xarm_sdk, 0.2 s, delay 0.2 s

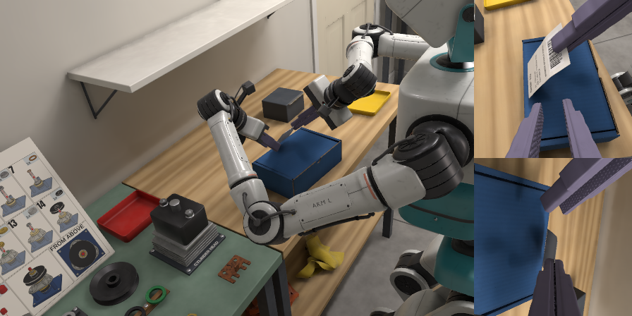R 453 -9 170, 74 -11 -67, 66 -10 75, 0. L 493 74 142, -10 -63 -77, -99 15 0, 28. Base. Camera -83 849 761, 56 -61 -56, -79 -59 -15
right.set_servo_cartesian([453.2, -9.2, 170.3, 131.8, -0.3, 81.4])
right.set_gripper_position(1)
left.set_servo_cartesian([492.8, 73.7, 142.0, 179.9, -40.0, -98.6])
left.set_gripper_position(184)
base.move(0.0, 0.0, 0.0)

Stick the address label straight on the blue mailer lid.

right.set_servo_cartesian([446.0, -9.2, 157.3, 131.8, -0.3, 81.5])
right.set_gripper_position(0)
left.set_servo_cartesian([492.1, 66.1, 141.0, 180.0, -40.0, -98.6])
